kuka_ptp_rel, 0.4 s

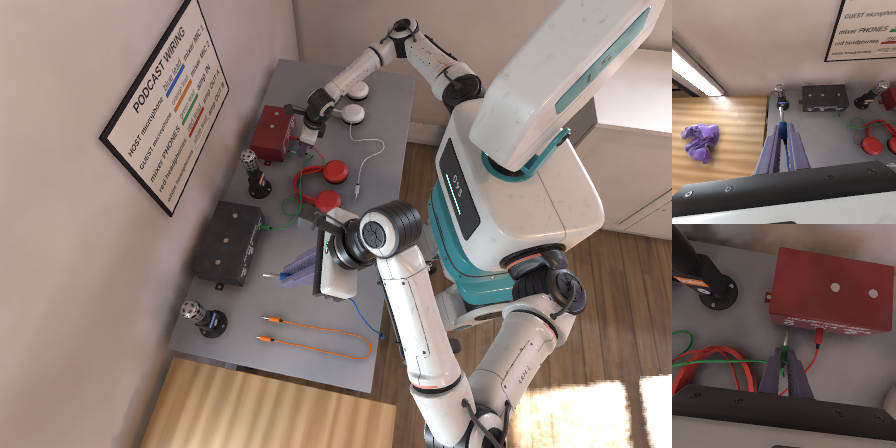R joints 55 78 -74 106 -118 63 54, 462 -444 837, 30 -10 -95, -33 -94 0, 12. L joints 107 39 -64 108 -96 102 55, 502 146 1236, 57 -11 -81, -20 -98 0, 13. Torso joints 384. Base. Camera 445 365 1854, -5 -45 -89, -99 15 -1

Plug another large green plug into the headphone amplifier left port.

R: PTP_REL {A1 0.54, A2 -2.15, A3 0.46, A4 -3.87, A5 0.77, A6 0.32, A7 -1.84}
R: GRIP(0.5)
L: PTP_REL {A1 -0.01, A2 -0.04, A3 -0.03, A4 -0.06, A5 -0.03, A6 -0.01, A7 -0.02}
L: GRIP(0.0)
